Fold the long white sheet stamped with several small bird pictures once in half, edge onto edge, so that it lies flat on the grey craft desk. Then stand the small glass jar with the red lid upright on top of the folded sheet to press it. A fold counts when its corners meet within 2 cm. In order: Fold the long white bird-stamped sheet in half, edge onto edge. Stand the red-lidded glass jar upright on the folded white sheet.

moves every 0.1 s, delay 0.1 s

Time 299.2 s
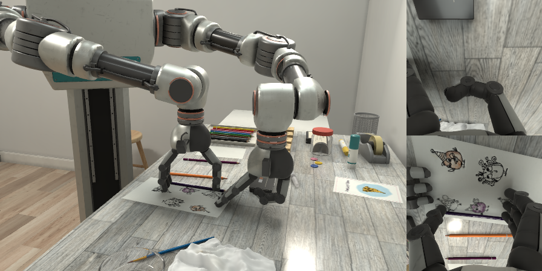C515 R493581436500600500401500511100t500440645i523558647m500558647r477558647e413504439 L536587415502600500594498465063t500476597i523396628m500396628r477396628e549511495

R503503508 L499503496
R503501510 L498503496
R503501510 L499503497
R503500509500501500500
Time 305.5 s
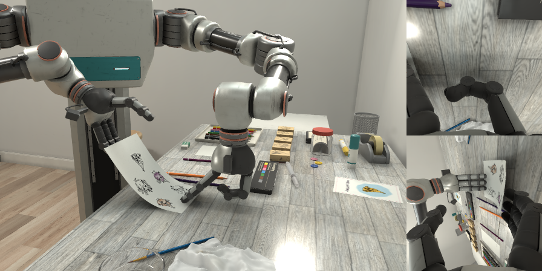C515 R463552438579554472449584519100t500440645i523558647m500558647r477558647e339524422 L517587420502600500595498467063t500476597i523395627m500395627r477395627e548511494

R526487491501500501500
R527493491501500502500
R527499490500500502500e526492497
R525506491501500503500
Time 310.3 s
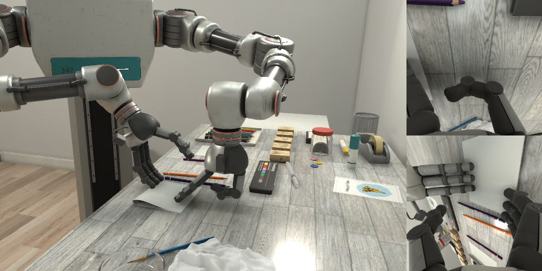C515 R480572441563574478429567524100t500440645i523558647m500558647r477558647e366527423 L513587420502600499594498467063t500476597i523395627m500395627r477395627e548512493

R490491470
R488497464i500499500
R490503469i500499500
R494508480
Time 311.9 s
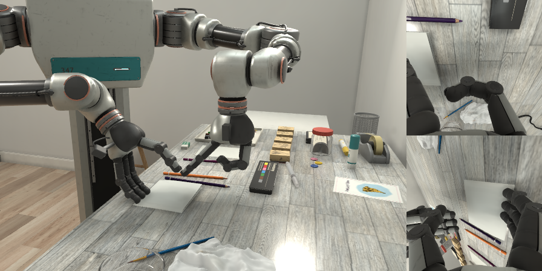C515 R474574424563575479429566524098t500440645i523555647m500556647r477556647e356525422 L516572423503600499594497467062t500476597i523396628m500396628r477396628e552504497

R501505499i500509498m500508499r500507499e500500500 L501499501t500508517i500523514m500523514r500523514
R501499499i500509499m500508499r500508499 L507493506t500544544i500554519m500554519r500554519e506492507
R500491499m500508499 L513487513501500501500t500571545i500545515m500545515r500545515
R500482500 L518480521t500563532i500524505m500524505r500524505
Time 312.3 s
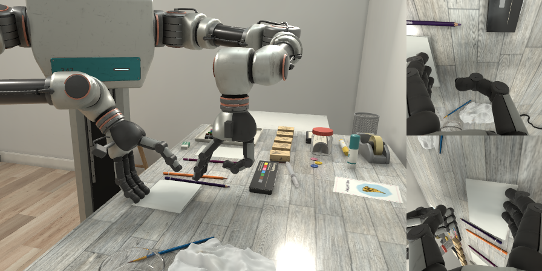C515 R475573424563575479429566524102t500441645i523561646m500561646r477560647e357523421 L519570425503600499594497467043t500492625i523431646m500431646r477431646e553503498

R498477498m500501500r500502500 L522475526t500550511i500508500m500508500r500508500
R492476491499500498500i500496501m500496501r500497501 L526474529500500502500
R484477482499500497500i500495501m500495501r500495501 L528475532501500502500
R479478475499500496500i500495501 L530480534t500506498
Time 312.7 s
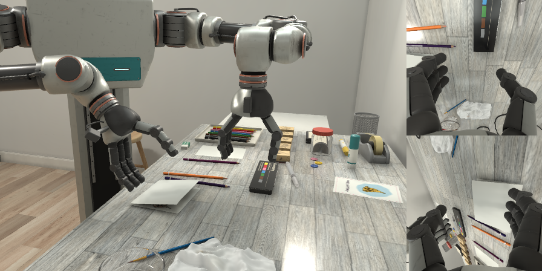C515 R472563421564573478431568524104t500441645i523563646m500562646r477562647e354519420 L529559437501600499594499467087t500551647i523446647m500446647r477446647e561498511

R476478472498500495500i500497500 L532485537t500503499
R475478471498500495500r500499500e467489501 L535490540501500501500
R477478472499500495500m500499500e468489502 L537495543
R479481474499500495500e472491503 L538498544
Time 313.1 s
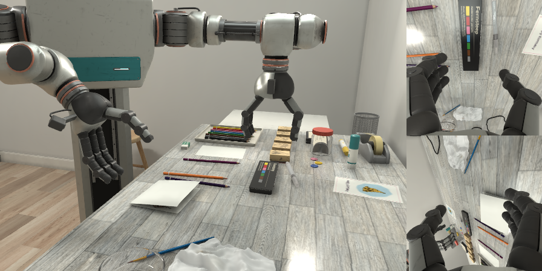C515 R462553409569568476436573522102t500440645i523559647m500559647r477559647e340515419 L544553454500600500594500467090t500554645i523446647m500446647r477446647e567495531

R481485478498500496500 L538500544
R489491487 L539500544
R497497496 L539500544
L539500544
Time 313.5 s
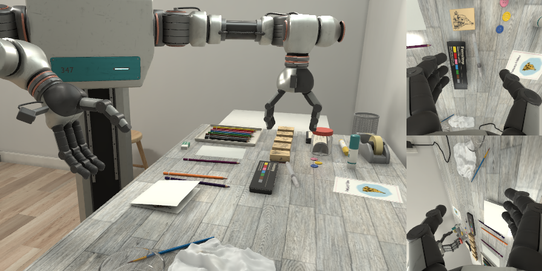C515 R455547401572564475439577521101t500440645i523559647m500559647r477559647e330512420 L561553474500600500594500466090t500555645i523446647m500446647r477446647e569494554

R501500500 L539499544
L538499544
L537499543
L536500541
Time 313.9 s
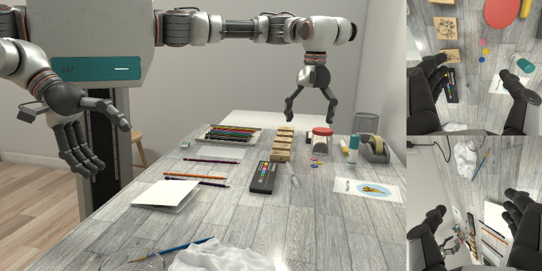C515 R455547401572564475439577521101t500440645i523559647m500559647r477559647e330512420 L578553493499600500594500466090t500555645i523446647m500446647r477446647e566492573

L533500539e491499528
L528499532e493501522
L522499524
L512500513
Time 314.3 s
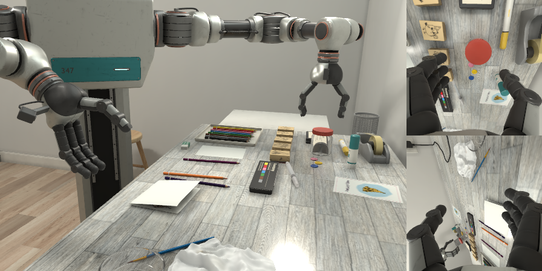C515 R455547401572564475439577521101t500440645i523559647m500559647r477559647e330512420 L591552509499600500594501467090t500555645i523446647m500446647r477446647e562491586

hold
L500500500
hold
hold
hold
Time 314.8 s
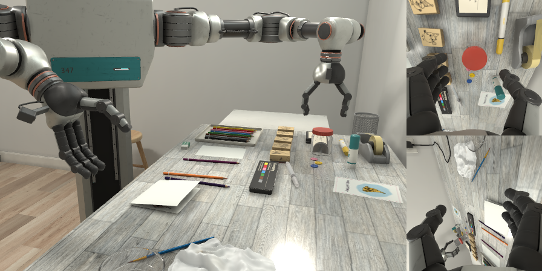C515 R455547401572564475439576521101t500440645i523559647m500559647r477559647e330512420 L593552511500600500594500467090t500555645i523446647m500446647r477446647e562491588

hold
hold
R500500501
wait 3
L501511500t500498500
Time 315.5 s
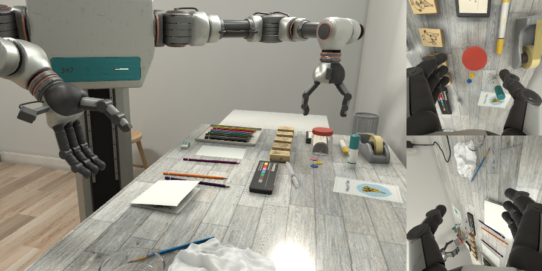C515 R455547402572564475439577521101t500440645i523559647m500559647r477559647e330512420 L593552511500600500594500467090t500555645i523446647m500446647r477446647e562491588

L502522500t500492500i500504500m500504500r500504500
L503528500t500498500i500502500m500502500r500502500
L503531500t500496500i500503500m500503500r500503500
L501531500t500485499i500508500m500508500r500508500
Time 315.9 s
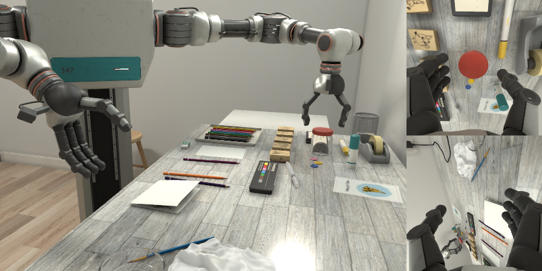C515 R455547401572564475439576521101t500440645i523559647m500559647r477559647e330512420 L594562511500600501594501467084t500551645i523449647m500449647r477449647e562491587

L500529500t500501500i500501500m500501500r500501500
L500524500t500492500i500506500m500506500r500506500
L500518500t500507500i500498500m500498500r500498500
L500510500
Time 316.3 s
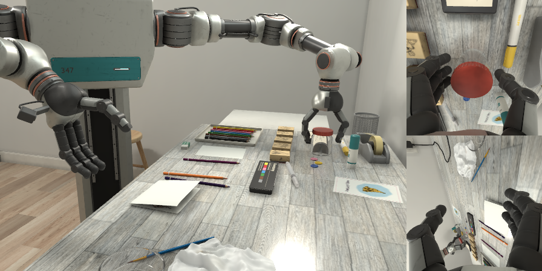C515 R455547401572564475439576521101t500440645i523559647m500559647r477559647e330512420 L594574511500600501594501467074t500545645i523454647m500454647r477454647e563492584

hold
hold
hold
Lt500493500i500506500m500506500r500506500
Lt500487500i500511500m500511500r500511500
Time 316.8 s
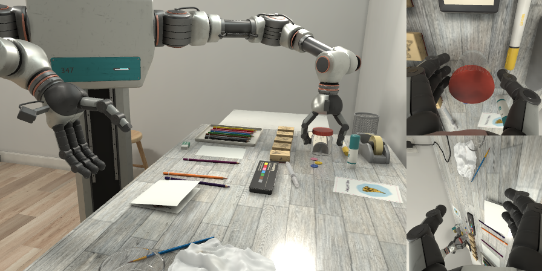C515 R455547402572564475439577521101t500440645i523559647m500559647r477559647e330512420 L594576511500600500594500467081t500550645i523451647m500451647r477451647e563492584

Li500512500m500512500r500512500
Li500512500m500512500r500512500
Lt500493500i500510500m500498500r500510500
Lt500501500i500505500r500505500
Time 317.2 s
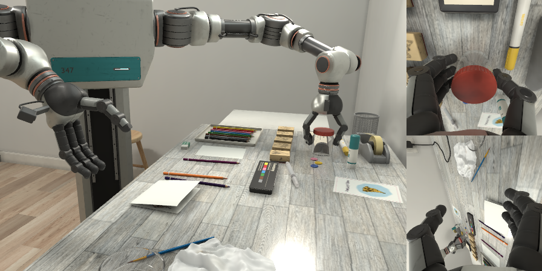C515 R455547402572564475439577521101t500440645i523559647m500559647r477559647e330512420 L594576511500600500594500467060t500540645i523465647m500462647r477465647e563492584

Lt500500499i500500499m500502500r500500499
Lt500488498i500504499m500510499r500505499
Lt500476494i500510498m500516498r500512498
Lt500468491i500515497m500519497r500516497
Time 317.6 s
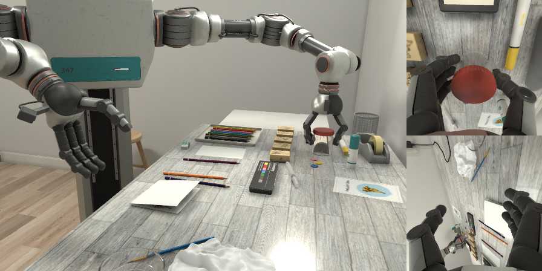C515 R455547402572564475439576521101t500440645i523559647m500559647r477559647e330512420 L594576511500600500594500467058t500538645i523469646m500462647r477468646e563492584

Lm500519496r500516496
Lt500469490i500514497m500522496r500519496
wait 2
L499491500
L499482500
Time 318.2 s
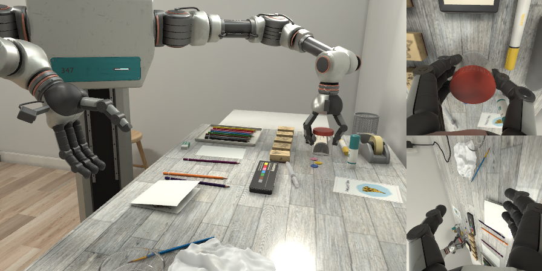C515 R455547401572564475439576521101t500440645i523559647m500559647r477559647e330512420 L594575511500600501594500467056t500536645i523472646m500462647r477469647e563492584

L496475498
L492471495
L485470488i500510497r500519495
L477471482
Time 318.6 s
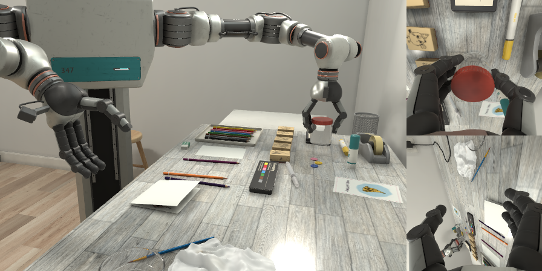C515 R455547402572564475439577521101t500440645i523559647m500559647r477559647e330512420 L592564510500600500594500467056t500536645i523474646m500462647r477468647e562491586

L467477476t500470491i500508498
L460484472
L455491469
L452496466
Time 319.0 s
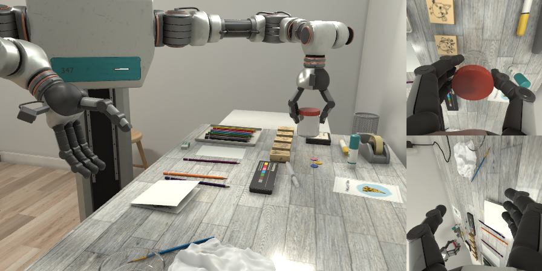C515 R455547402572564475439576521101t500440645i523559647m500559647r477559647e330512420 L576555499500600500594500467056t500536645i523475646m500462647r477467647e564491582

L450499465
L449500464
Re500500500 L449500464e508503456
L449499464e506500452
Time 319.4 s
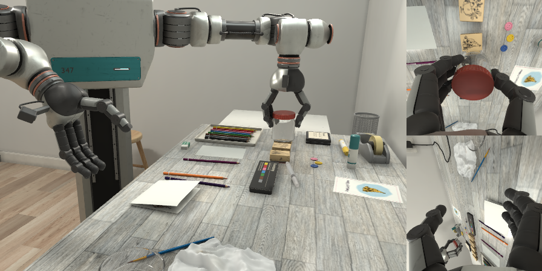C515 R455547402572564475439576521101t500440645i523559647m500559647r477559647e330512420 L554555483500600501594500467056t500536645i523475646m500462647r477467647e568494567

L449498464
L449500465
L449500465
L449500465
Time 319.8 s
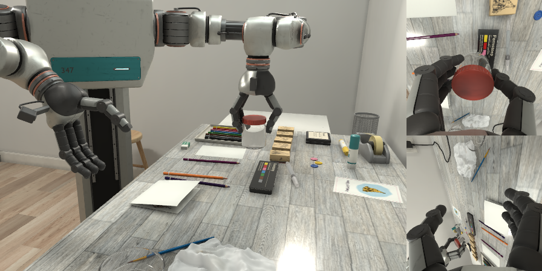C515 R455547401572564475439576521101t500440645i523559647m500559647r477559647e330512420 L531554467500600501594500467056t500536645i523475646m500462647r477467647e569494544

L450500465
L450501465e484500444
L452502466
L455504468
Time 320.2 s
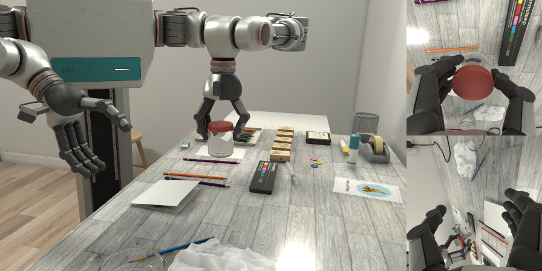C515 R455547401572564475439576521101t500440645i523559647m500559647r477559647e330512420 L509555451500600501594500467056t500536645i523475646m500462647r477467647e563496517

L459508472
L463511475
L467512477
L471512480
